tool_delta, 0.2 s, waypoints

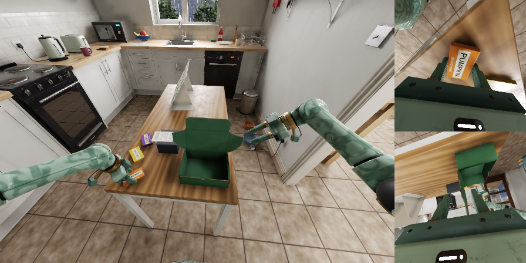R 237 400 397, -76 65 6, -11 -3 -99, 50. L -308 578 308, 21 97 14, -58 0 82, 54. Base. Camera 595, 0 68 73, 100 0 0

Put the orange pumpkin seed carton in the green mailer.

R500500500 L489499471498500491497 B500500500
